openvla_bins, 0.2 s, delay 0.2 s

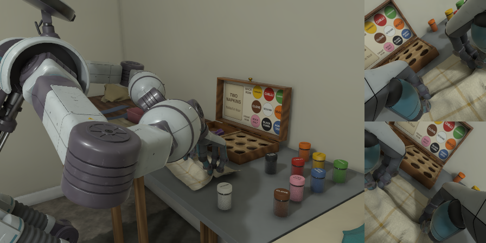R 99 169 1071, 3 96 28, 79 -20 59, 0, tips 22 57 150, 31 68 153, 6 68 153. L 17 132 1203, 4 96 28, -91 15 -39, 0, tips 23 -54 151, 31 -70 154, 6 -67 152. Base. Camera 497, -4 -96 -28

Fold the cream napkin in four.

128 123 126 128 128 128 0 128 128 128 128 128 128 128 128 128 128 123 126 128 128 128 0 128 128 128 128 128 128 128 128 128 128 128 128
